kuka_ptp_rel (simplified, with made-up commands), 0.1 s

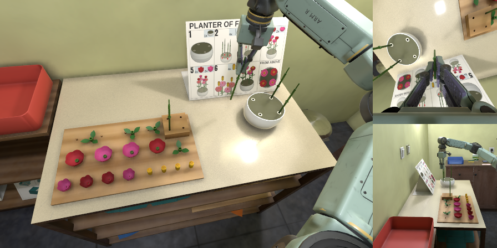R joints 37 110 -79 81 -71 103 -131, 771 68 233, 0 1 -100, 0 100 1, 5. Torso joints 618. Base. Camera 229 197 629, 59 3 -81, 13 -99 6

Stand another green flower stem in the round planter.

PTP_REL {A1 0.84, A2 -0.29, A3 -0.25, A4 -2.28, A5 -0.80, A6 0.42, A7 -3.23}
GRIP(0.0)
